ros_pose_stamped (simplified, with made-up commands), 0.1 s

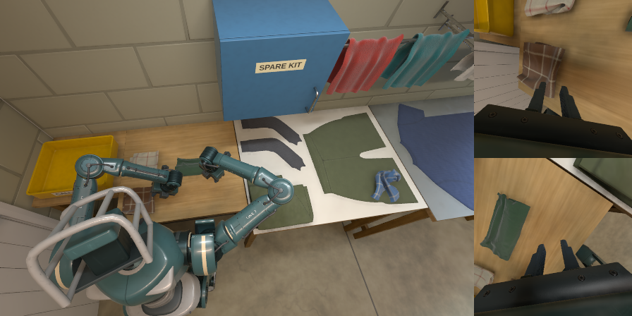R 365 -240 154, 1 0 -100, -71 -70 -1, 30. L 330 37 79, 1 58 -81, 0 -81 -58, 28. Base. Camera -53 -295 1080, 48 -6 -87, -9 -100 2
right_pose: {position: {x: 0.3647, y: -0.2401, z: 0.1536}, orientation: {x: -0.923, y: 0.386, z: -0.004, w: 0.004}}
right_gripper: {position: 0.0303}
left_pose: {position: {x: 0.3296, y: 0.0369, z: 0.0794}, orientation: {x: -0.952, y: 0.002, z: -0.005, w: 0.306}}
left_gripper: {position: 0.0283}
base: {forward: 0.0000, left: 0.0000, turn_left: 0.000}

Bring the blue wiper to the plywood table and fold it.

right_pose: {position: {x: 0.3646, y: -0.2403, z: 0.1536}, orientation: {x: -0.923, y: 0.386, z: -0.004, w: 0.004}}
left_pose: {position: {x: 0.3301, y: 0.0336, z: 0.1015}, orientation: {x: -0.968, y: 0.001, z: -0.004, w: 0.251}}
left_gripper: {position: 0.0313}
